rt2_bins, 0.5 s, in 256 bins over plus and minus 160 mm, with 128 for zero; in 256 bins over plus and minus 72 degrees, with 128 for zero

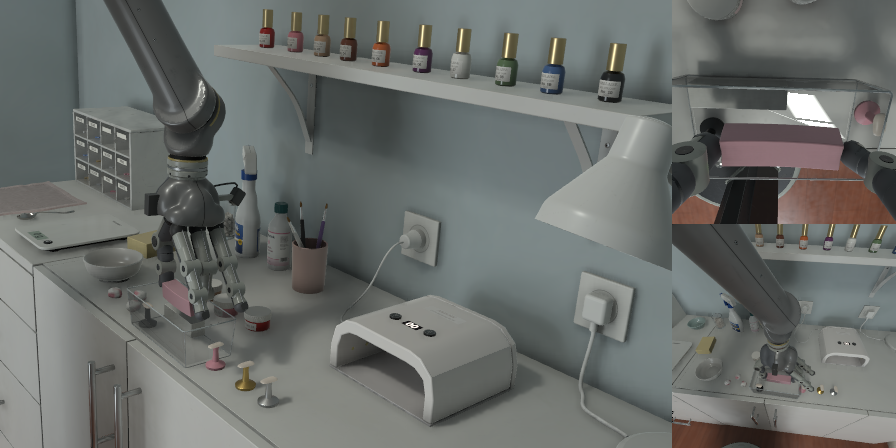R 189 -475 93, -5 2 -100, -74 -67 2, 90, tips 0 -59 175, 30 120 161, 0 53 178, -30 116 164. Camera -898 -767 543, 96 5 -29, 8 -100 6

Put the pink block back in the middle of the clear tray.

0 126 130 91 126 127 128 129 128 128 128 128 128 128 128 128 128 128 128 128
